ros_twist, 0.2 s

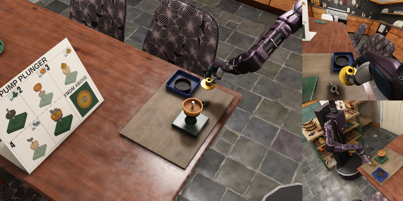R 571 -249 861, 38 28 -88, 59 -81 0, 8, tips 13 25 104, 15 56 105, 6 37 55, -8 34 50, -18 34 45. Base. Camera 587 809 1892, 14 -65 -75, -98 -21 1

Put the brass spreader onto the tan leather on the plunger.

twist: {linear: {x: 0.053, y: 0.175, z: 0.136}, angular: {x: 0.00, y: 0.00, z: 0.32}}
gripper: {position: 0.000}
thumb: {thumb_x: 0.000, thumb_y: 0.000, thumb_z: 0.000}
index: {index_x: 0.000, index_y: 0.000, index_z: 0.000}
middle: {middle_x: 0.000, middle_y: 0.000, middle_z: 0.000}
ring: {ring_x: 0.000, ring_y: 0.000, ring_z: 0.000}
little: {little_x: 0.000, little_y: 0.000, little_z: 0.000}
cmd_vel: {linear: {x: 0.000, y: 0.000}, angular: {z: 0.00}}
